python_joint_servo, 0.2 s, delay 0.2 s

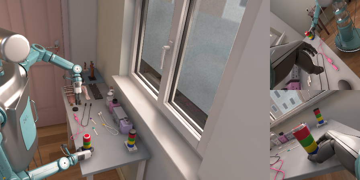R joints 4 0 -39 73 -48 1 123, 403 100 14, 18 91 -38, 98 -19 0, 24, tips 14 20 124, 14 73 125, 6 45 63. L joints 76 86 -99 89 132 -61 -99, 347 448 143, 0 0 -100, -16 99 0, 54, tips 15 -12 125, 24 -81 125, 6 -81 126. Torso joints 350. Base. Camera 376 -864 980, 25 84 -49, 97 -23 11
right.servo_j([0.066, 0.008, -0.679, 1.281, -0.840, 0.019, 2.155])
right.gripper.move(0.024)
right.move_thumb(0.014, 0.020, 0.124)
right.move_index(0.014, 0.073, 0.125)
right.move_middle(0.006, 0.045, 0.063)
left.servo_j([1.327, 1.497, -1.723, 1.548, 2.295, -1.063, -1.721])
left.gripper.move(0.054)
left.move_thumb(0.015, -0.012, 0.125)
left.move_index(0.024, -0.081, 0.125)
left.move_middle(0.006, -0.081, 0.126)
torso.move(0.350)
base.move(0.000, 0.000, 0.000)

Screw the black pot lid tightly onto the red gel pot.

right.gripper.move(0.009)
right.move_thumb(0.016, 0.047, 0.116)
right.move_index(0.019, 0.047, 0.117)
left.servo_j([1.212, 1.633, -1.779, 1.507, 2.511, -0.707, -1.581])
left.move_middle(0.006, -0.081, 0.125)
